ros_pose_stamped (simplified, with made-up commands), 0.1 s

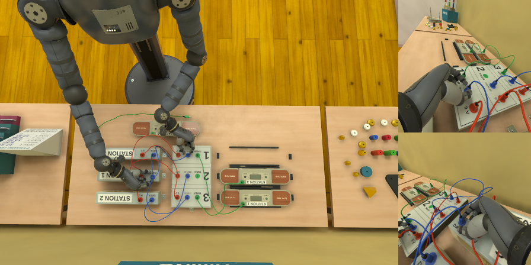R 659 -33 108, -7 68 -73, 98 19 8, 13, tips 14 27 125, 15 65 126, 6 44 74, -10 41 68, -22 40 59. L 566 153 69, 74 -9 -66, -17 -98 -5, 6, tips 19 -34 123, 17 -64 125, 6 -45 62, -10 -43 56, -22 -42 51. Base. Camera 663 196 1261, -15 3 -99, 16 99 0
right_pose: {position: {x: 0.6587, y: -0.0331, z: 0.1079}, orientation: {x: -0.582, y: -0.725, z: -0.261, w: 0.260}}
right_gripper: {position: 0.0126}
right_thumb: {thumb_x: 0.0142, thumb_y: 0.0265, thumb_z: 0.1249}
right_index: {index_x: 0.0149, index_y: 0.0645, index_z: 0.1257}
right_middle: {middle_x: 0.0060, middle_y: 0.0438, middle_z: 0.0739}
right_ring: {ring_x: -0.0099, ring_y: 0.0407, ring_z: 0.0676}
right_little: {little_x: -0.0216, little_y: 0.0397, little_z: 0.0591}
left_pose: {position: {x: 0.5664, y: 0.1528, z: 0.0695}, orientation: {x: 0.908, y: -0.088, z: 0.409, w: 0.012}}
left_gripper: {position: 0.0055}
left_thumb: {thumb_x: 0.0188, thumb_y: -0.0342, thumb_z: 0.1228}
left_index: {index_x: 0.0167, index_y: -0.0640, index_z: 0.1252}
left_middle: {middle_x: 0.0064, middle_y: -0.0454, middle_z: 0.0623}
left_ring: {ring_x: -0.0103, ring_y: -0.0431, ring_z: 0.0558}
left_little: {little_x: -0.0222, little_y: -0.0422, little_z: 0.0506}
base: {forward: 0.0000, left: 0.0000, turn_left: 0.000}

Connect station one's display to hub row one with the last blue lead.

right_pose: {position: {x: 0.6595, y: -0.0395, z: 0.1180}, orientation: {x: -0.582, y: -0.725, z: -0.262, w: 0.259}}
right_gripper: {position: 0.0104}
right_thumb: {thumb_x: 0.0142, thumb_y: 0.0286, thumb_z: 0.1249}
right_index: {index_x: 0.0153, index_y: 0.0644, index_z: 0.1258}
right_middle: {middle_x: 0.0057, middle_y: 0.0438, middle_z: 0.0742}
right_ring: {ring_x: -0.0099, ring_y: 0.0402, ring_z: 0.0687}
right_little: {little_x: -0.0216, little_y: 0.0387, little_z: 0.0600}
left_pose: {position: {x: 0.5574, y: 0.1540, z: 0.1034}, orientation: {x: 0.908, y: -0.101, z: 0.406, w: 0.006}}
left_gripper: {position: 0.0054}
left_thumb: {thumb_x: 0.0178, thumb_y: -0.0331, thumb_z: 0.1233}
left_index: {index_x: 0.0166, index_y: -0.0629, index_z: 0.1255}
left_middle: {middle_x: 0.0064, middle_y: -0.0450, middle_z: 0.0648}
left_ring: {ring_x: -0.0103, ring_y: -0.0422, ring_z: 0.0573}
left_little: {little_x: -0.0215, little_y: -0.0412, little_z: 0.0521}
